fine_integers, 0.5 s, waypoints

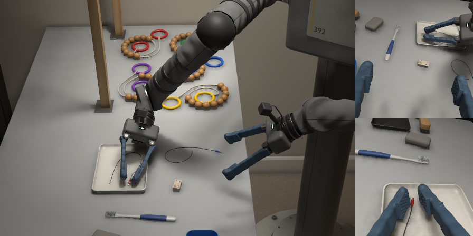R 657 -347 28, 84 31 -44, 47 -82 32, 14. L 571 -83 159, 39 -73 -56, -88 -47 0, 124. Camera 1578 447 1146, -66 -45 -61, -55 84 -3
65746,-34718,2785,24868,9327,16614,1400,57106,-8298,15905,20688,-12470,11038,12400

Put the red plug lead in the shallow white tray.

64891,-35136,6553,24757,9508,16555,1400,57101,-8302,15904,20686,-12471,11038,12400
